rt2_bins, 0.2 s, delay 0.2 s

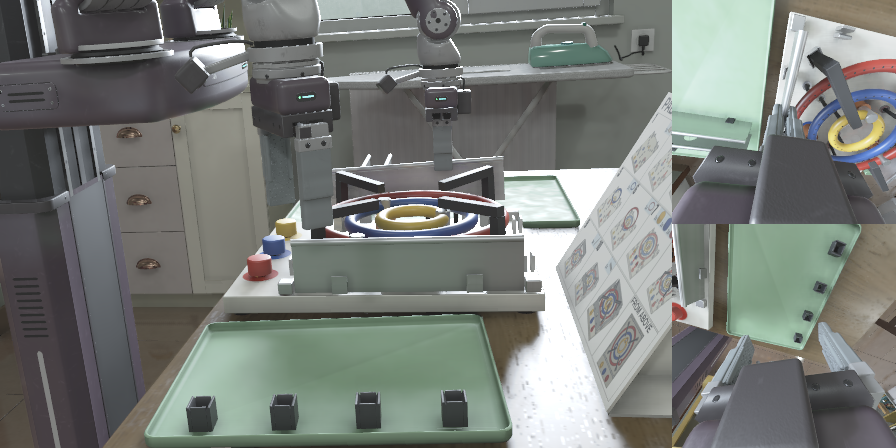R 292 -361 201, 0 0 -100, 48 -88 0, 94. L 448 142 129, 0 -1 -100, -4 -100 1, 8. Base. Camera 416 -1059 383, -12 95 -28, 99 10 -7

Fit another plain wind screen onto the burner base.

0 128 128 128 128 128 128 0 129 128 124 128 128 128 255 128 128 128
